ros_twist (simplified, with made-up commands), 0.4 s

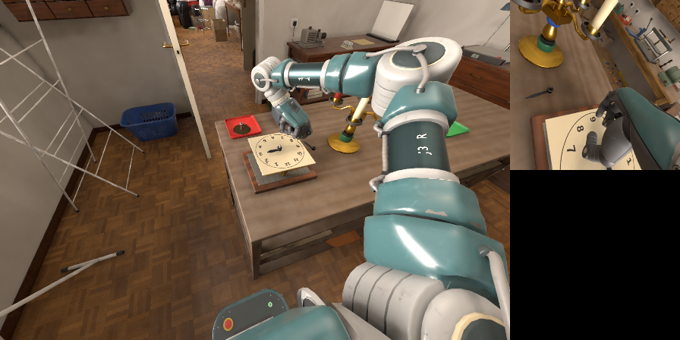R 528 -319 965, -3 1 -100, -74 -68 2, 15, tips 18 25 107, 17 68 108, 6 43 74, -10 40 66, -22 39 59. Base. Head -20 50. Camera 126 -30 1356, 60 -22 -77, -34 -94 0

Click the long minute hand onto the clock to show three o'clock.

twist: {linear: {x: 0.027, y: -0.085, z: -0.003}, angular: {x: 0.01, y: -0.05, z: 1.16}}
gripper: {position: 0.016}
thumb: {thumb_x: 0.000, thumb_y: 0.000, thumb_z: 0.000}
index: {index_x: 0.000, index_y: 0.000, index_z: 0.000}
middle: {middle_x: 0.000, middle_y: 0.000, middle_z: 0.000}
ring: {ring_x: 0.000, ring_y: 0.000, ring_z: 0.000}
little: {little_x: 0.000, little_y: 0.000, little_z: 0.000}
cmd_vel: {linear: {x: 0.000, y: 0.000}, angular: {z: 0.000}}
head: {pan: 0.00, tilt: 0.00}
